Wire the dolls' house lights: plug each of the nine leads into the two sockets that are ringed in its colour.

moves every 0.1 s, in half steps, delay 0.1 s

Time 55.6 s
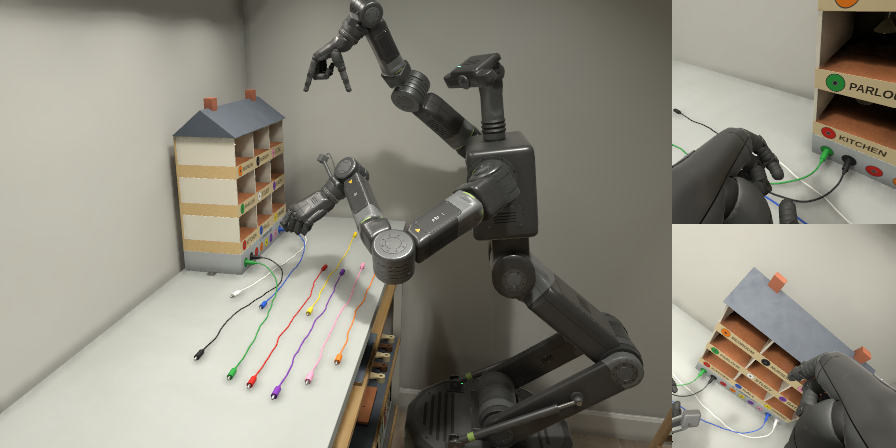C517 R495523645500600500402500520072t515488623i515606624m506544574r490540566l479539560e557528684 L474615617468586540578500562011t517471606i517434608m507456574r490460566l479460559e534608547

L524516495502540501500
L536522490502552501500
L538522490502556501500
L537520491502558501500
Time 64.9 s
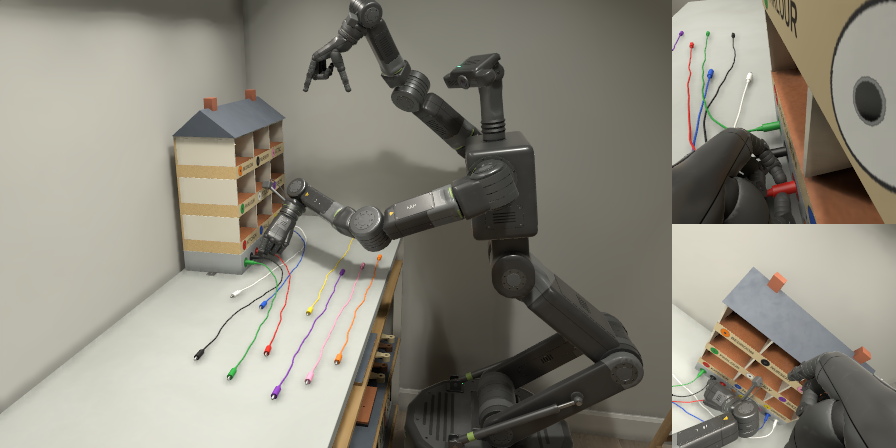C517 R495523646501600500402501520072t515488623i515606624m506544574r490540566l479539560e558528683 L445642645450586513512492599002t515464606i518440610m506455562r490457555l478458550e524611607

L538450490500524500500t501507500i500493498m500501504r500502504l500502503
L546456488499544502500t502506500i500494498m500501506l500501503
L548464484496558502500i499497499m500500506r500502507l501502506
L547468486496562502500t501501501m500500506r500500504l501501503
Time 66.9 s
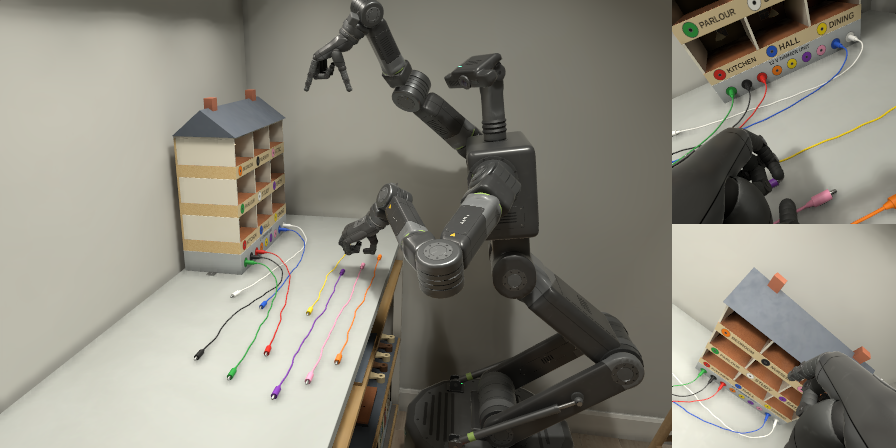C517 R495523646500600500402500520072t515488623i515606624m506544574r490540566l479539560e557528684 L517637620507595530597501474011t517471607i518435608m506456574r490460566l478460559e556607524

hold
hold
hold
L505512519498494499500
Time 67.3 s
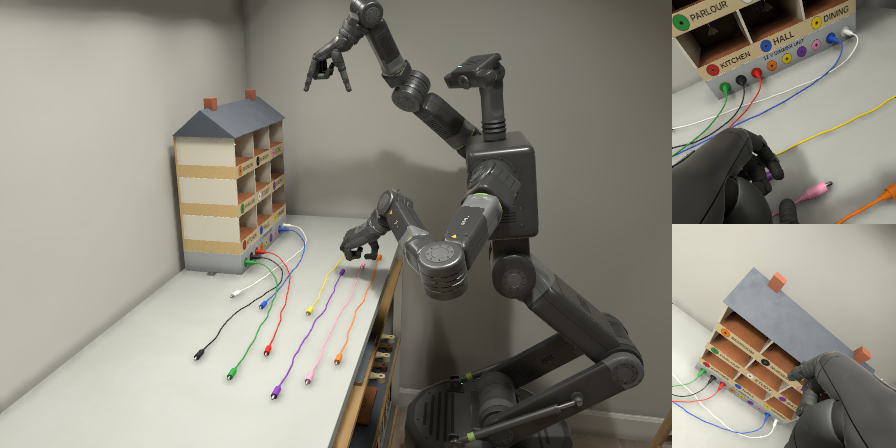C517 R495523646500600500402500520072t515488623i515606624m506544574r490540566l479539560e558528684 L517638620507595530597500475011t517471607i518435608m506456574r490460566l478460559e557607524

L510528536498490499500
L510540538500490500500
L507538525500494500500
L505532512
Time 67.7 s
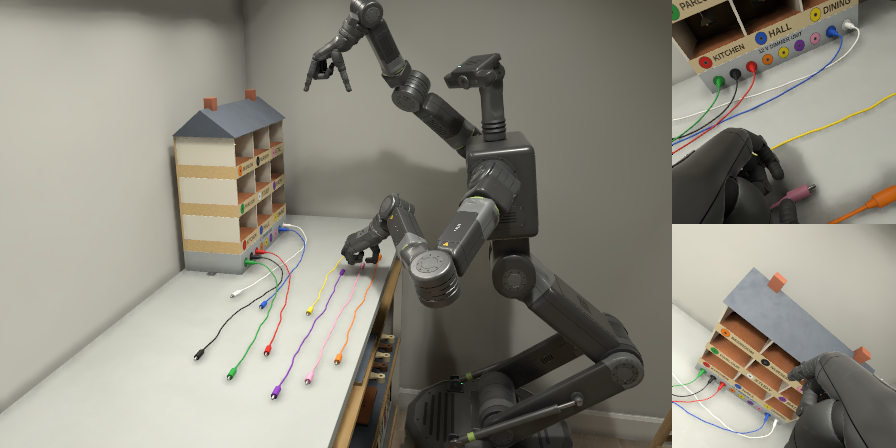C517 R495523646500600500402500520072t515488623i515606624m506544574r490540566l479539560e558528684 L518645626506595530598500480011t517471607i518435608m506456574r490460566l478460559e554615530

L506524506
L503512502
hold
hold
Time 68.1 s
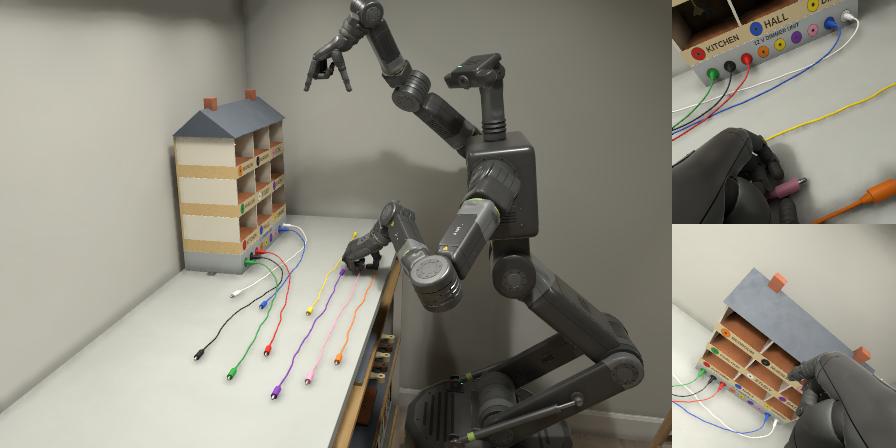C517 R495523645500600500402500520072t515488623i515606624m506544574r490540566l479539560e558528683 L519648627507595530598500480010t517471606i518435608m506456574r490460566l478460559e555617531

Lt500498500i500503500
L502500501t500495500i500505500
hold
Li501505500
Li501505500
Lt500499500i501505500
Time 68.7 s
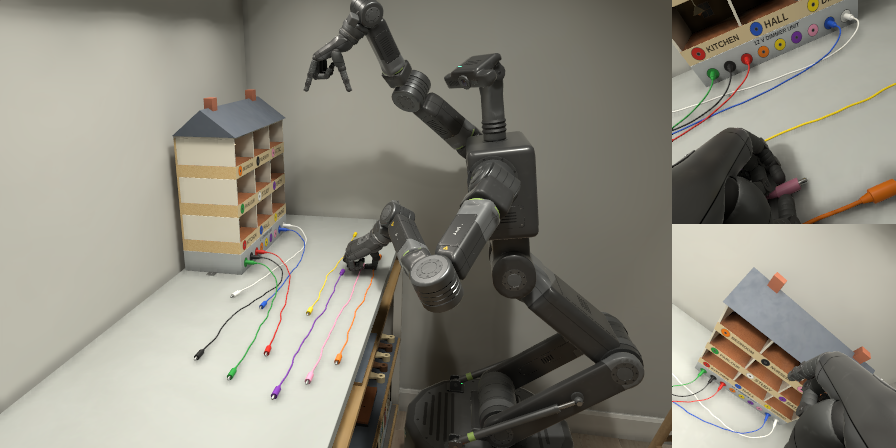C517 R495523646500600500402500520072t515488623i515606624m506544574r490540566l479539560e558528683 L519648626506595530598500480003t518466606i518441608m506456574r490460566l478460559e555617530

Lt500501500i499500500
Lt501492495i502509494m500500499r500500499l501500499
Lt502481489i504518488m500500497r500500497l501500497
Lt503475483i505523482
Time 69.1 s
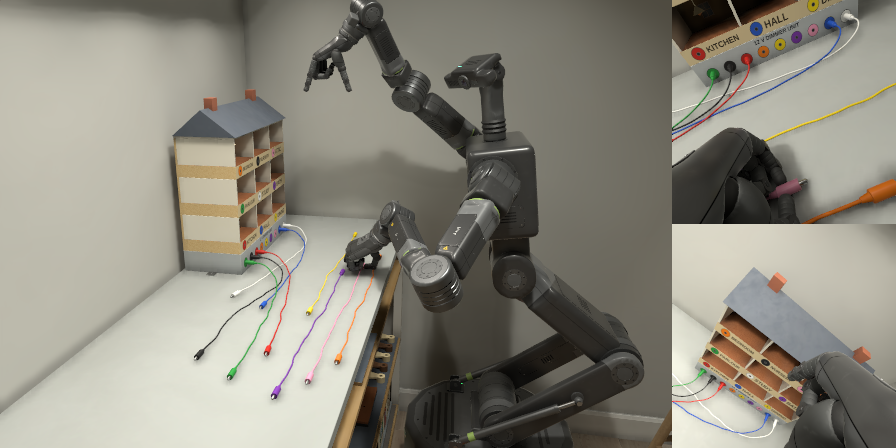C517 R495523646500600500402500520072t515488623i515606624m506544574r490540566l479539560e558528683 L519648626507595530598500480000t518465605i520444607m506456573r490460565l479460559e555617530

L502494501t503479487i504519486m500500497r500500497l501500497
L501480503t502482490i503517489m500500497r500500497
L501458503t502487493i503514492m500500497l500500498
L500434504500498500500t501489495i502512494m500500497r500500497l500500498
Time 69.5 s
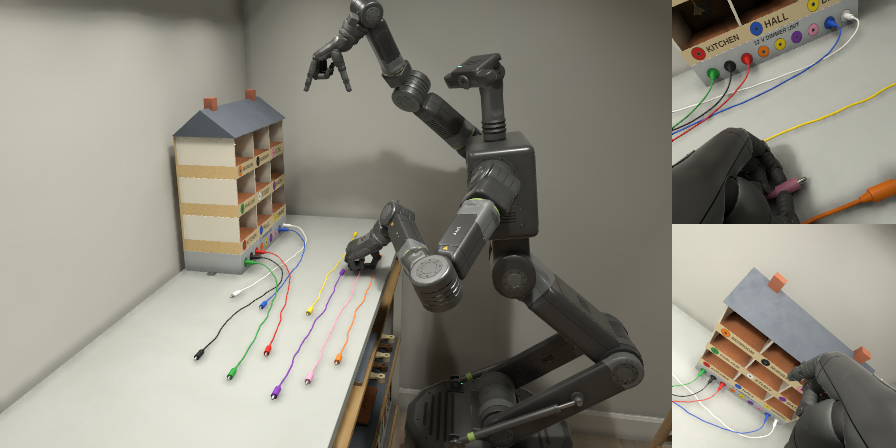C517 R495523645500600500402500520072t515488623i515606624m506544574r490540566l479539560e558528683 L519645626506595530598500480000t518464605i519444607m506456569r490460561l479460555e553616531

L495416509500496500500t501489494m500500497l500500498e458472517
L477406528504484498500i502512493m500500497r500499497l500499498
L455408550507472492500
L435420573510460490500t502487493i502513492m500499497l500499498
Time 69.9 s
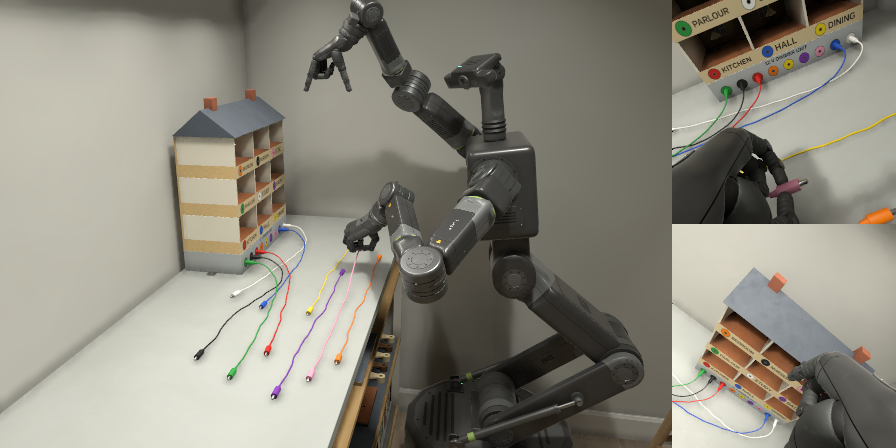C517 R495523645500600500402500520072t515488623i515606624m506544574r490540566l479539560e558528684 L516630630505595532599499487000t518464606i520444608m506456565r490460558l479460553e541613540

L424432583511452488500t502488494i501512493r500499499
L421446589511448488500t502487493i502513492l500499499e421466621
L419454589512448491500t502484491i503515490r499499499e430434605
L415470592513446494500t502482489i504518488r499499499e447440601
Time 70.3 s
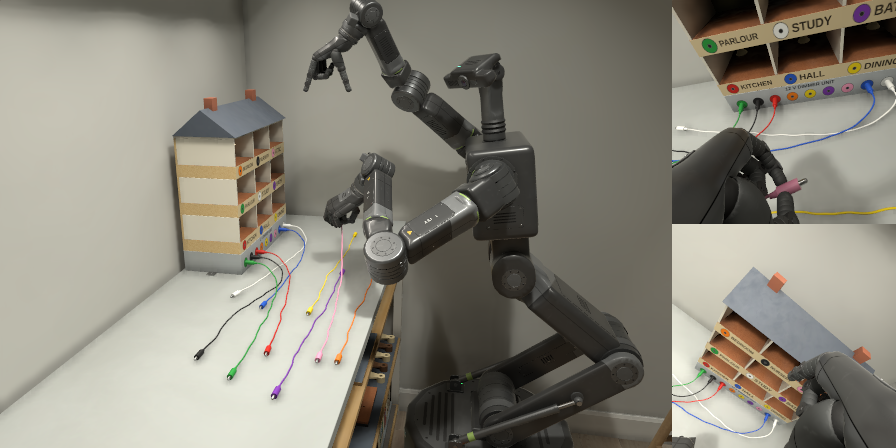C517 R495523646500600500402500520072t515488623i515606624m506544574r490540566l479539560e558528683 L498616649500591542597489523000t518464606i519444607m506455563r490458557l478458551e525607565

L415486592516444493500t503479486i504520485e465470609
L417502593517444494500t504477484i505522483r500499499e480492615
L420514590517444494500t504475482i506523481e490498614
L431524580517444494500e494488598
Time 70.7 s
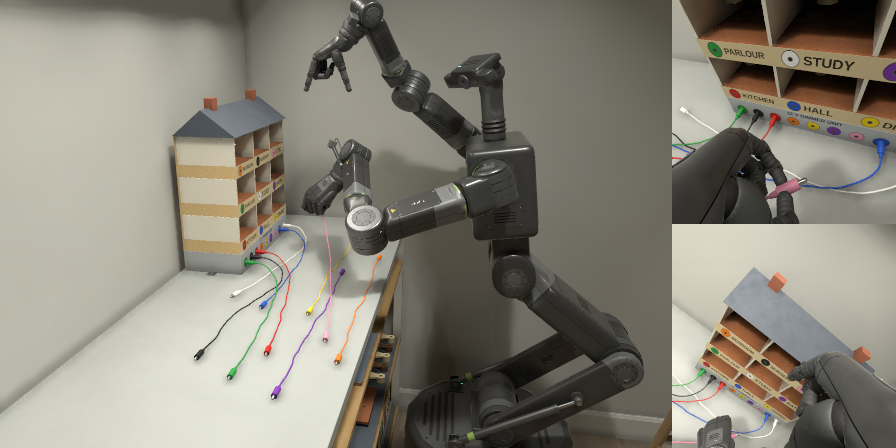C517 R495523646500600500402500520072t515488623i515606624m506544574r490540566l479539560e558528683 L480616667488586549581479556000t518464605i519444607m506455563r490457556l478458551e519602587

L444532569518442492500e498476584
L459538555518442492500e502478573
L470546548519442490500e511496573
L480550539519444488500e517512570
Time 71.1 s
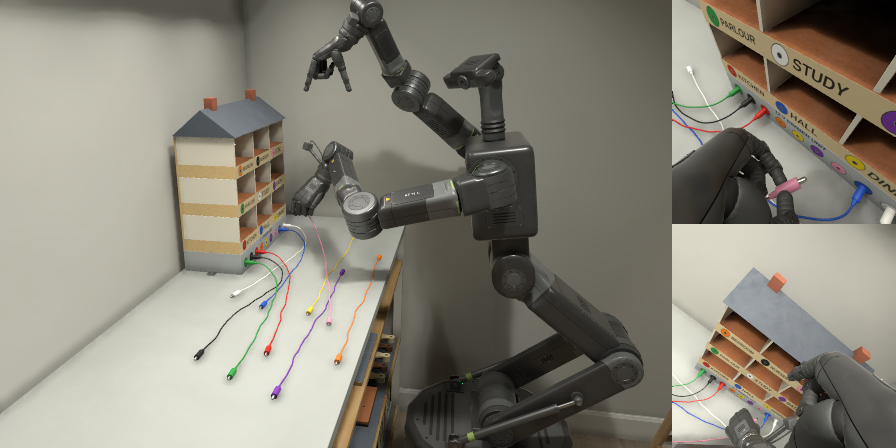C517 R495523646500600500402500520072t515488623i515606624m506544574r490540566l479539560e558528683 L471622678475582552556468577000t518464605i519444607m506455563r490457556l478458551e520599604

L484554535519446488500e518508566
L479562532516452488500t503477484i505523482e515496557
L472570528512460491500t503480487i505521485e515486555
L468566519507476495500t503479486i505521484e511482541
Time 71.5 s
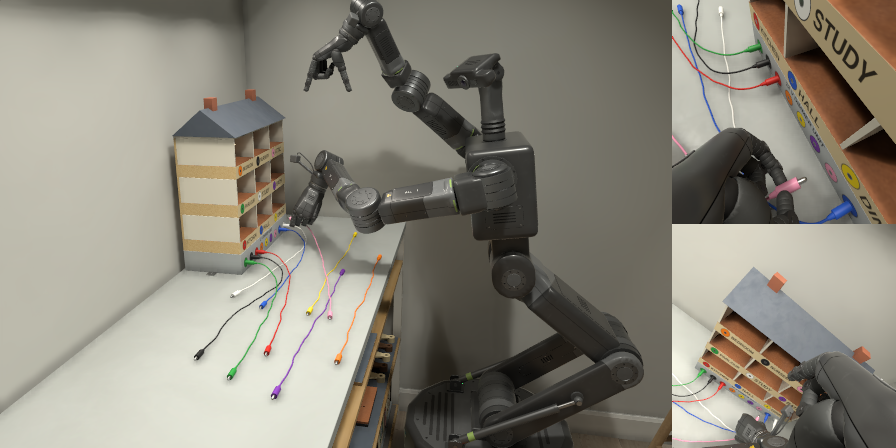C517 R495523646500600500402500520072t515488623i515606624m506544574r490540566l479539560e558528683 L465636686463578550520455587000t518464605i519444607m506455563r490457556l478458551e523599616

L469554510t503477484i505523482e506482529
L480532502t504476483i506524480e504490514
hold
Lt503477484i505523481
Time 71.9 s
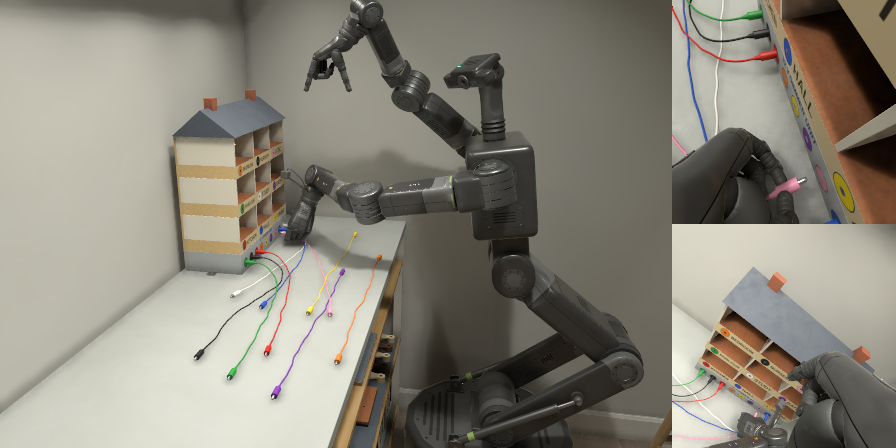C517 R495523646500600500402500520072t515488623i515606624m506544574r490540566l479539560e558528683 L460643687461578549516453587000t518464605i519444607m506455563r490457556l478458551e524596620

Lt502481488i504520485m500499499r500499499l500499499
Lt502485491i504516489m500499498r500499498l500499498
Lt501489494i502513492
Lt501490494i502512492l500501500
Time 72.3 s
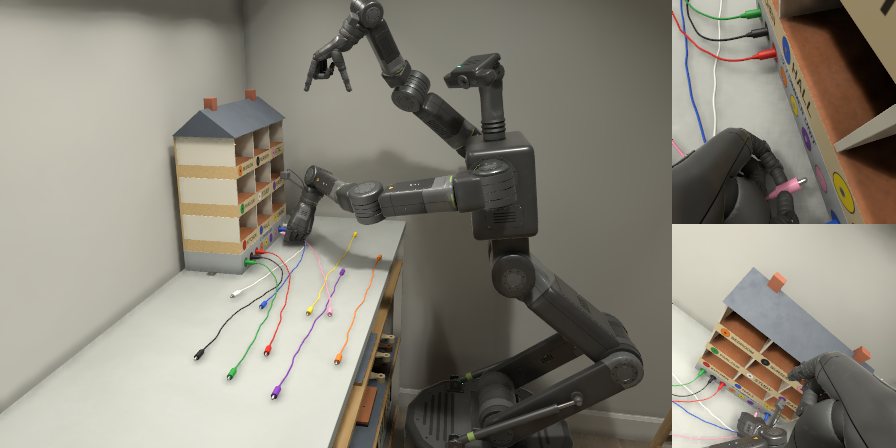C517 R495523646500600500402500520072t515488623i515606624m506544574r490540566l479539560e558528683 L461643687461578549516453587000t518464606i519444608m506454561r490457554l478457549e524596619

L501498498t501489494m500500501r500500501
hold
hold
hold
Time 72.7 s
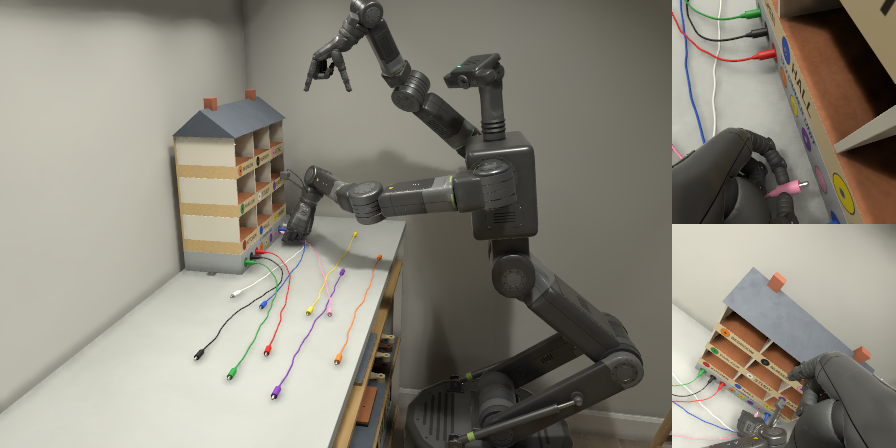C517 R495523646500600500402500520072t515488623i515606624m506544574r490540566l479539560e558528683 L460643687461578549516453587000t517465606i522445607m506454562r490457555l478458550e524596619

hold
L495504504501496494500
L490508506503494488500
L492506507502494489500
